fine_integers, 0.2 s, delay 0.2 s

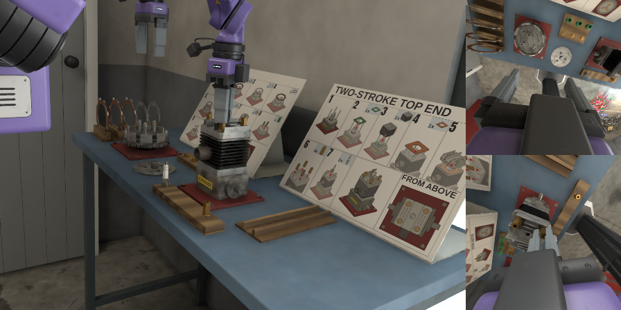R 484 -150 196, 0 0 -100, -86 -50 -1, 12. L 488 203 304, 0 0 -100, 0 -100 0, 94. Base. Camera -61 -867 371, 61 75 -28, 79 -61 8
48368,-14974,19554,-27177,15640,-22,1209,48770,20346,30400,31414,-21,11,9400,0,0,0

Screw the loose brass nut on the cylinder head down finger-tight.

48389,-14955,19538,-26975,16144,0,2709,48775,20364,30383,31409,-23,14,9400,-12,5,-1
